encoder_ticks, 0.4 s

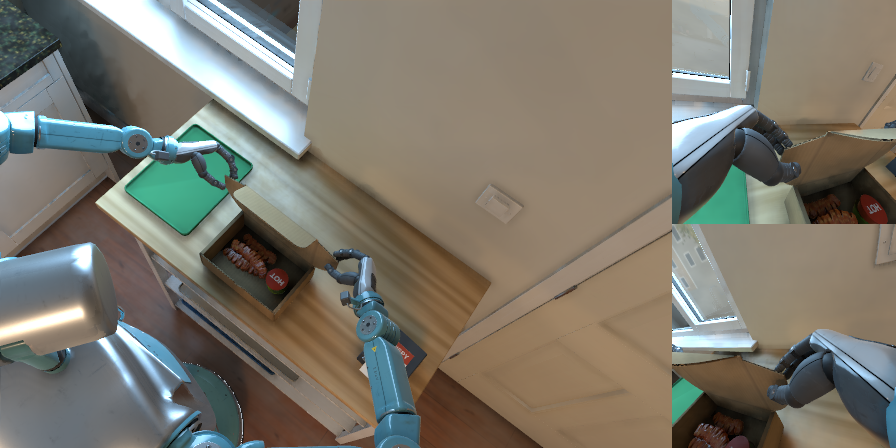R joints 70 56 -96 94 -59 8 -160, 521 -160 184, -1 82 -57, 100 0 -2, 20, tips 15 28 124, 21 62 126, 4 64 125. L joints 70 57 -95 93 127 -9 14, 522 164 184, -2 -82 -57, -100 1 2, 23, tips 15 -26 124, 21 -64 125, 4 -65 125. Torso joints 454. Base. Camera 88 -298 1318, 41 15 -90, 60 -79 13
2847,2689,960,3118,1377,2139,223,20,15,28,124,21,62,126,4,64,125,2846,2691,964,3110,3490,1943,2203,23,15,-26,124,21,-64,125,4,-65,125,454,0,0,2048

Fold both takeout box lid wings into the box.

2843,2675,951,3113,1371,2126,229,5,15,36,124,21,53,126,4,56,125,2842,2678,956,3105,3484,1959,2207,10,15,-32,124,21,-55,126,4,-57,125,454,0,0,2048
